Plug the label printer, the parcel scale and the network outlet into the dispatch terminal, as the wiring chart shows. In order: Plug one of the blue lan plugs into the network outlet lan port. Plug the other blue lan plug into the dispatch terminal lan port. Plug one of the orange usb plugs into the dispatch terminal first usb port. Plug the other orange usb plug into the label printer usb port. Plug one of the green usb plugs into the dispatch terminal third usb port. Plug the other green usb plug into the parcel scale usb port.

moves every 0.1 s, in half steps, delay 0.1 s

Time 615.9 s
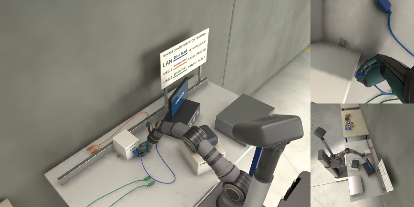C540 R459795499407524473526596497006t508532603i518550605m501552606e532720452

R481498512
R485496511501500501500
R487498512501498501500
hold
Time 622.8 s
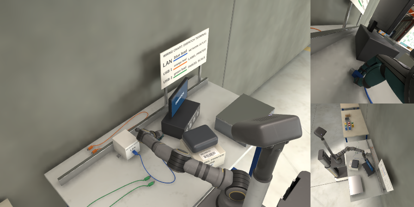C540 R489802528491595530583490555012t513523605i518549606m504547605e515736436

Rm500495500
Rt500505499i500495498m500499499
R500502500t501513497i500491497m500498498
Rt502521494i499487495m500496497
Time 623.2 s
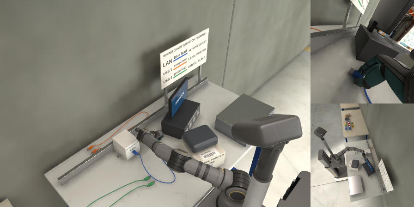C540 R489802528491595530583490555009t513524604i518547605m504545605e515736436

Rt501518495i499489496
Rt501513496i499491496m500496498
R501496501499500501500
R501476501496500504500t501515495i499489496
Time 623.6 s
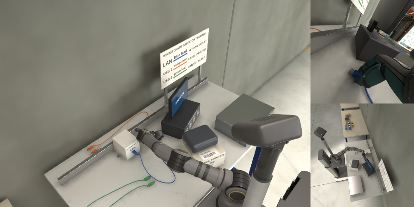C540 R489802528491595530583490555008t513525604i517547605m503545605e515736436

R503450500490498507500t501513496i500491497
R504422496478494515500
R509406492466492523500
R513402485456490532500t501514496i499490496
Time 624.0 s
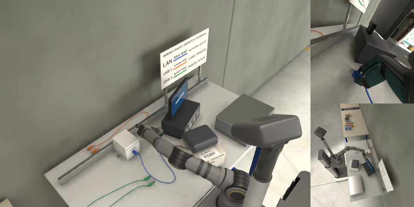C540 R489793528485597521582500557008t513525604i518547605m503545605e518728437

R518406481449488536500t502516494i498489495m501495497
R522408474446484541500t502518493i498488494m501494497
R527410470446480544500t502519493i499487494
R531412463448478547500
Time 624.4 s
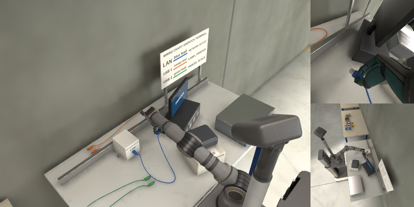C540 R491780524468595497576528558008t512525604i516546605m504545605e526717441

R534416460451478547500
R534428460453480546500
R533444465457482542500
R527464470462484538500
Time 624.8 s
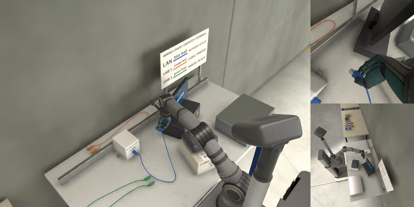C540 R496766516446577466556563554008t512525604i518546605m504545605e541705445

R519480477469486531500
R513492485479490522500
R507496493487494512500t503516495i499490496m500495498
Rt503513496i499492497m500496498
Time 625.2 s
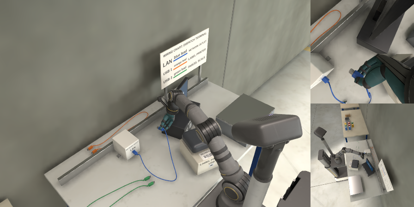C540 R498763513439564454544576548008t512525604i518546605m504546605e545703447

hold
R500500500
hold
hold
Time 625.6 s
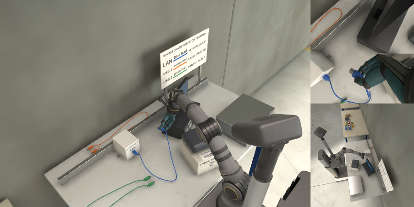C540 R498763512439563452543578546008t513525604i517547605m504546605e546704448

hold
B500497500
B498487500
B495473500
B492458499
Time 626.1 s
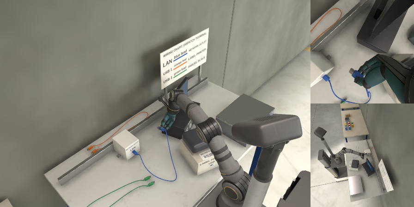C540 R500764514439563452543577546008t513525604i517547605m504546605e550704451

B490447499
B489440499
B488437499
B488437499
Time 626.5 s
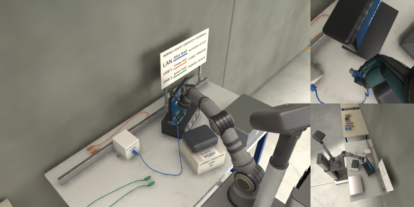C540 R516763525438563452543578546008t513525604i517547605m504546605e564704461

B489441499
B491449499
B493460499
B496474499
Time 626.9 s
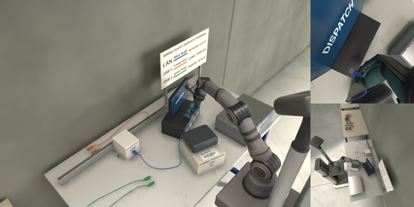C540 R538763540438562452543578546008t513525604i517547605m504546605e587703476

hold
hold
hold
hold
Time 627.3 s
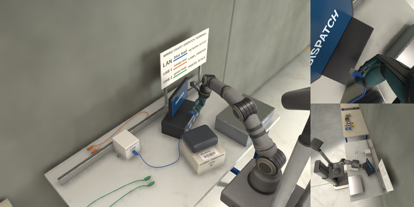C540 R542763543438563452543578546008t513525604i517547605m504546605e589703478

hold
hold
hold
R503506494491496508500
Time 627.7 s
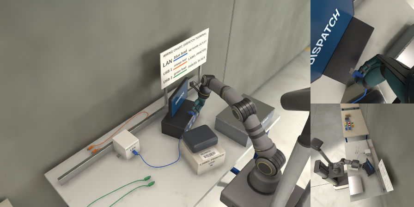C540 R542763542438563453543578546008t513525604i517547605m504546605e589703478

R505518487481492518500
R507540478466486528500
R506560471457482536500
R504584463453482540500
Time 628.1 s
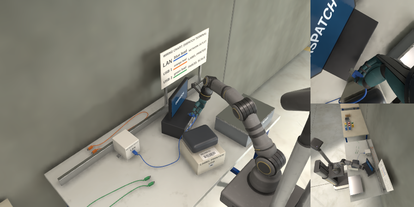C540 R542768539435548441531588537008t513525604i517547605m504546605e591706482

R503600462451482542500t503514496i499490496m500495498
R503610465457484536500t503516495i499489495
R503614470465488530500t502514496i500490496
R502602482476492522500t502513496i500491496m500496498
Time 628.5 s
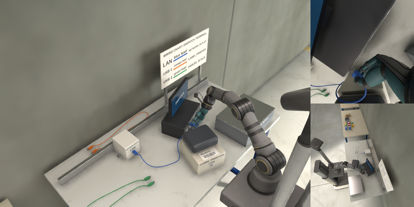C540 R542783533434519427510598516008t514525604i517547605m504545605e592716492

R502586487485496514500i500491497
R500556494493498507500
hold
hold
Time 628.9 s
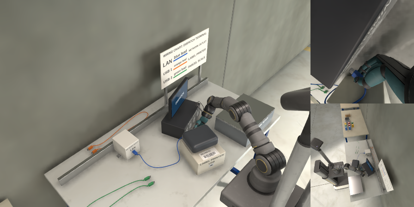C540 R543793532435510425504599510008t514525604i518547606m504545605e592723497

hold
hold
R498504504510494505500
R497510508518488511500
R494512508518488511500
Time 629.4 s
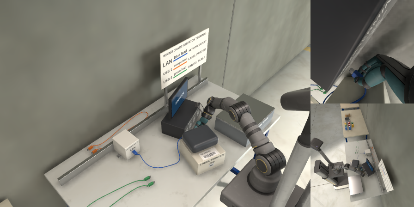C540 R543794532436511424503599511008t514525604i518547606m504545605e592724497

R493510507
R494500505
R496494504503500500500
R497498503
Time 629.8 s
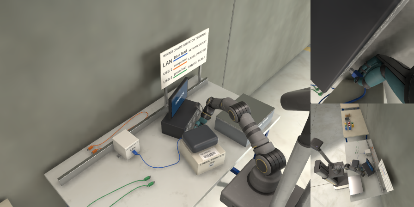C540 R542796533439513422498598518008t514525604i518547606m504545605e592724498

R497504503
R497502503
R497494503t500513496
R499496501
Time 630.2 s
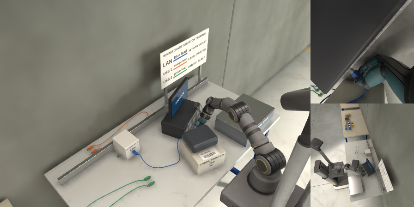C540 R541796533438514422499598519008t514525604i518547606m504545605e592725498

R499504501
R498502504
R498496507
R500494508500504500500
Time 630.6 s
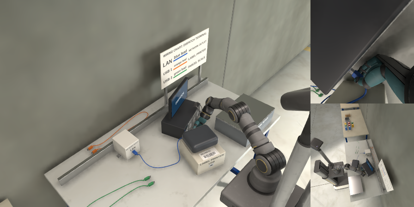C540 R541796533439514422499598518008t513525604i518547606m504545605e592725498

R501498507500508500500
R500500503500516500500t502515495i499489495
R497500497499522499500t502517494i499488494m500495497
R496498490497528497500t503519493i499487494m500494497
